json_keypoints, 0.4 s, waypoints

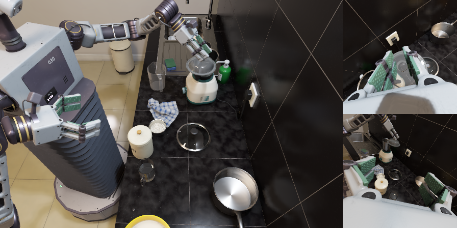R 433 -189 497, 52 78 -36, 83 -55 1, 112. L 669 309 415, 75 -10 -66, -13 -99 -1, 26. Camera 771 -491 959, -19 61 -77, 96 29 -1
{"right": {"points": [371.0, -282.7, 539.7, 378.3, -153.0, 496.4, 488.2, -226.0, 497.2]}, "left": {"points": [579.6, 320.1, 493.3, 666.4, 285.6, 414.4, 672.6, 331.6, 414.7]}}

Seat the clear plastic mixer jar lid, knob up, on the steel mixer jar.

{"right": {"points": [371.0, -282.5, 539.7, 378.3, -152.8, 496.4, 488.2, -225.8, 497.3]}, "left": {"points": [576.8, 407.5, 502.0, 667.7, 404.7, 423.1, 666.2, 424.6, 423.2]}}
